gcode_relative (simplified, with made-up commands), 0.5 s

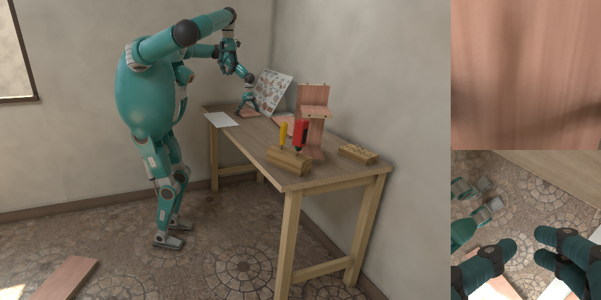R 395 -103 1130, -2 2 -100, 87 -50 -3, 15, tips 0 -17 146, 12 15 147, -12 14 146. L 443 430 777, 0 0 -100, -85 -53 0, 126, tips 0 80 143, 12 -77 144, -12 -77 145. Base. Camera 647 -1424 1325, -17 90 -41, 98 19 1

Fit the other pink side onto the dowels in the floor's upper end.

T2 G91 G1 X0.4 Y-2.1 Z-2.9 A0.0 B0.0 C0.0 S122.0
T2 M100 (thumb) 0.0 -16.3 5.8
T2 M100 (index) 0.0 12.1 4.6
T2 M100 (middle) 0.0 11.9 4.8
